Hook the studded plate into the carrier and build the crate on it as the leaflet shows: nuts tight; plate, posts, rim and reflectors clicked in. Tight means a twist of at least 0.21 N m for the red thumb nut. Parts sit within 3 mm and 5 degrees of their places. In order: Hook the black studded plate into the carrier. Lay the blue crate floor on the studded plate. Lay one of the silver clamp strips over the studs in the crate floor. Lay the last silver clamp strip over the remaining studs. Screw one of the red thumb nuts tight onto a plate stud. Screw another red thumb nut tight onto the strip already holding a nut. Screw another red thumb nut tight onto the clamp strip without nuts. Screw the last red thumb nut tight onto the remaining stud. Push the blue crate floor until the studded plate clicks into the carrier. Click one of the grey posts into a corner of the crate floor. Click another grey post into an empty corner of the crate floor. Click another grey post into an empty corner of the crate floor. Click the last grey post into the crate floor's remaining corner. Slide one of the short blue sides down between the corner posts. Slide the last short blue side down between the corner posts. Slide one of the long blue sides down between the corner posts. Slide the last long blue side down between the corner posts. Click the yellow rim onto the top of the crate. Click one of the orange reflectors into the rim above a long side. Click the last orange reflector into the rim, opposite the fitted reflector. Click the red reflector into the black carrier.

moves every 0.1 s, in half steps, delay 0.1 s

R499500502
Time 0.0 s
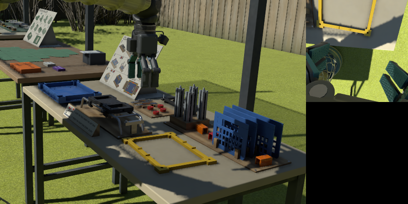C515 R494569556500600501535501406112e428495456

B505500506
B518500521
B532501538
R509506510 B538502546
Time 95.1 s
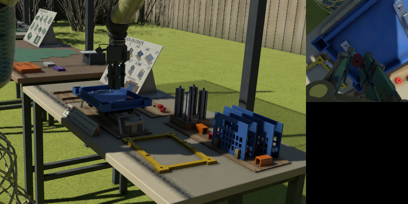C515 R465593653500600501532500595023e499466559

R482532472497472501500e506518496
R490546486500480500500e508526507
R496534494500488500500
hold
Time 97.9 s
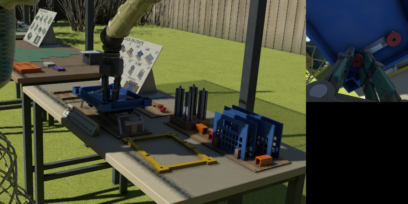C515 R461605646499600501592501462023e503481553

R497502501499602502500e504522489
R497502501500602500500e503520491
R497502501500602500500
R497502501500604500500e503520491
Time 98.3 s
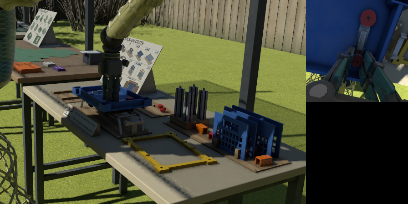C515 R461605646499600500540501408023e503484551

R497502501500602500500
R497502501500602500500e503520492
R497502501500604500500
R497502501500596500500e502522488
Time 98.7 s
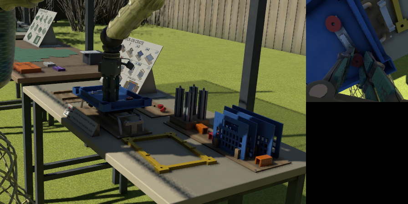C515 R461605646499600500464500407023e504488549

R497502501500558500500
R497502501502520501500
hold
hold
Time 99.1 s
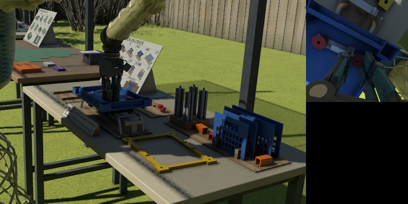C515 R461605646499600500427500432023e504490548

R499502504500500500510
R499502504500494500507
R499502502502456501500
R500500500500416500500e499488502
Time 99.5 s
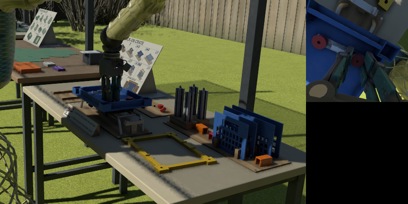C515 R461605646499600500428499431033e504490548

R500498500500400500500
R500500500500398500500e499482510
R499500502500396500500e499484510
R498500499500396500500
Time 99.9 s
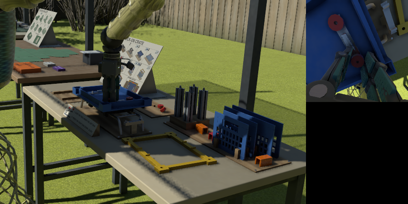C515 R461605646499600501489501401030e504487550

R500500500500396500500e498484512
R500498500500396500500e498486506
R500500500500398500500e497486508
R500500500500396500500e497484509
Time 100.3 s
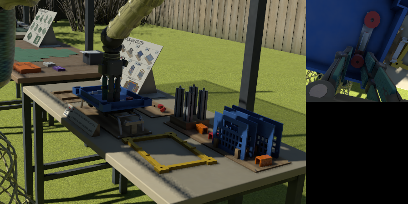C515 R461605646499600501563501422030e503483552

R499498502500396500500e498484512
R498500499498396499500e499486510
R500500500500396500500
R500500500500396500500e497484509
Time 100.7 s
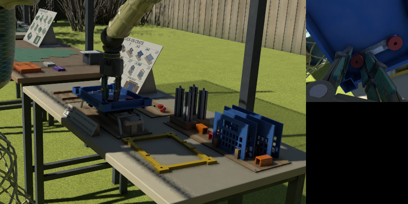C515 R461605646499600500599501490030e503480554

R499500502500396500500
R498500499500396500500e493468525
R500498500500398500500e487452536
R500498500500398500500
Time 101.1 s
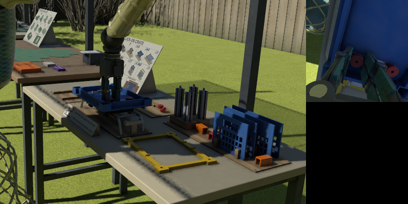C515 R461605646498600501577501564030e501475558

R499498502500396500500e494478517
R500498500500396500500e497488509
R501500498500396500500e497490509
R500500500500396500500e497490509
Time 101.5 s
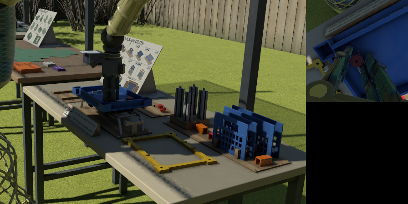C515 R461605646498600500510500600030e500468562

R499498502500398500500e497488509
R499500502500396500500e497490509
R500500500500396500500
R500500500500398500500e497490508
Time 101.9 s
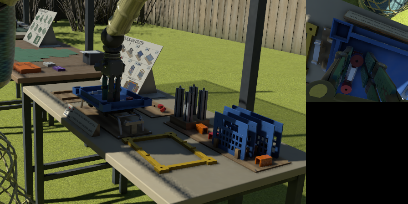C515 R461605646499600500436499577030e499466564

R500500500500398500500
R500500500500398500500e497492508
R500498500500398500500e497494503
R500498500500422500500
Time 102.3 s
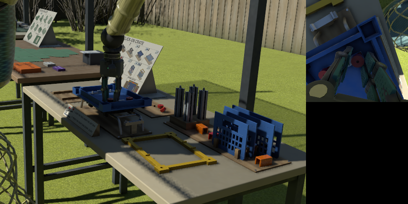C515 R461605646499600500400499509030e498464567

R500500500500464500500
R497500501500492500500
hold
R500500500
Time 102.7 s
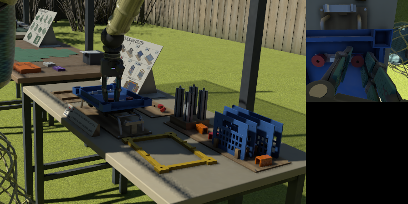C515 R461605646499600500403499474030e497463567

R500500500500524500489
R500500500500566500500e503508492
R500500500500594500500e506512489
R502498501500602500500e504512489
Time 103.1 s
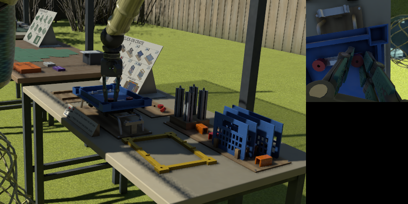C515 R461605646499600500400499497023e498463567

R502498501500604500500e503510491
R502498501500604500494e503510491
R501498503500604500500e503510491
R501498503501604498500e503512491
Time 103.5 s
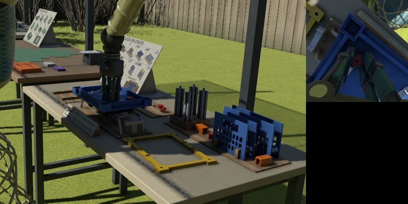C515 R461605646498600500427499568023e499466565

R501498503501604498500
R502498501500604500500e503510491
R501498503500604500500e504512489
R501498503500602500500e503512491
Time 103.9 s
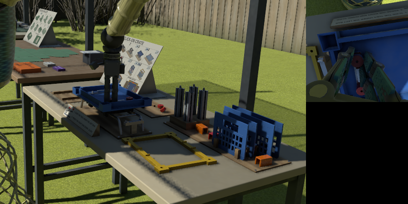C515 R461605646498600500497500600023e500468563

R501498503500602500500e503512492
R499498502498604499500e503512491
R499498502500604500500
R499498502500604500500e503512491
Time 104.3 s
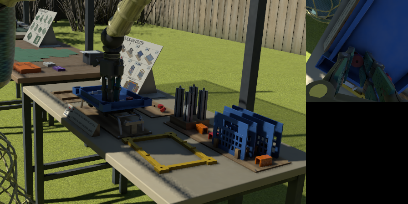C515 R461605646499600500569501573023e500471560

R499498502500604500500
R499498502500602500500e504514489
R499498502500602500500
R499498502500604500500e504516489
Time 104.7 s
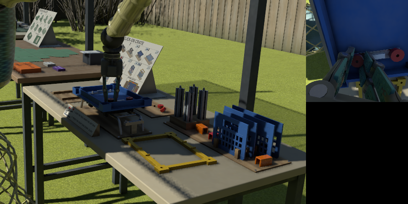C515 R461605646499600500600501503023e501473559

R499498502500604500500
R499498502500602500500e503516486
R499498502500602500500
R499498502500604500500e503516491
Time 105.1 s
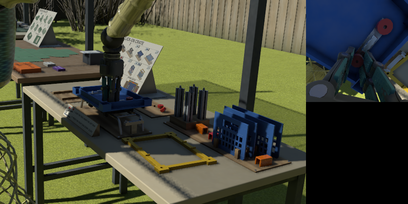C515 R461605646498600500573501431023e502476556

R499498502500604500500e503518491
R499498502500602500500e503516486
R499498502500604500500
R499498502500604500500e502516494
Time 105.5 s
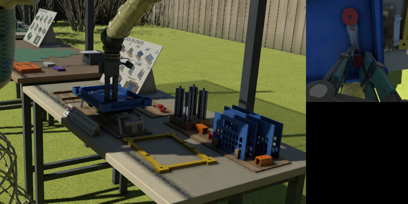C515 R461606646498600501503501400023e503480554

R499498502500604500500e503518492
R499498502500592500500e502516494
R499498502500554500500
R499498502500518500500
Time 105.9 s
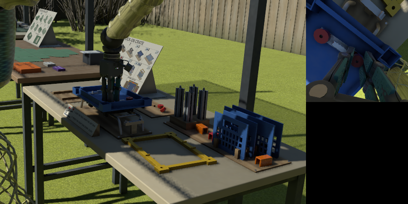C515 R461606646499600501433500425023e503483552

hold
hold
R499498504500500500510
R497498503500492500508
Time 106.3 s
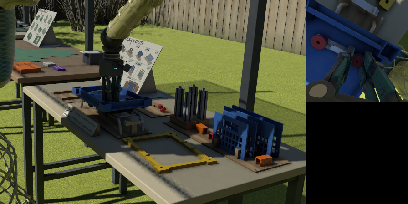C515 R461606646499600501427500431023e503483552

R497498501500454500500e498496506
R498500499500416500500
R500500500500400500500e497486509
R500500500500396500500e497488509
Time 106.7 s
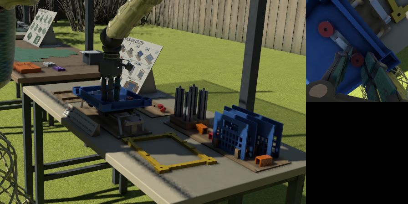C515 R461605646499600501462500407031e503482553

R500500500500396500500e497488508
R500498500500396500500
R500500500500398500500e497484509
R500500500498398499500e499488510
